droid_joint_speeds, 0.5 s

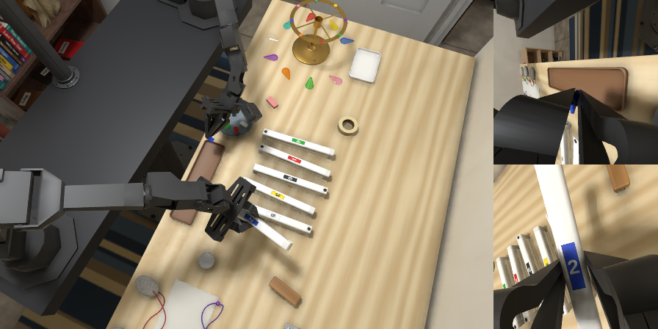R joints 34 27 85 -13 37 -124, 551 -170 123, 51 18 -84, -15 -94 -29, 20. L joints 47 27 100 69 39 -20, 333 1 89, -10 -76 -64, 23 61 -76, 5. Camera 619 -329 930, -17 33 -93, 90 44 -1

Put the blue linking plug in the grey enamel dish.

[-0.10, 0.44, -0.66, 0.14, 0.78, -0.58, 0.84, -0.20, -0.39, 0.57, -0.22, -0.31, 0.62, 1.00]
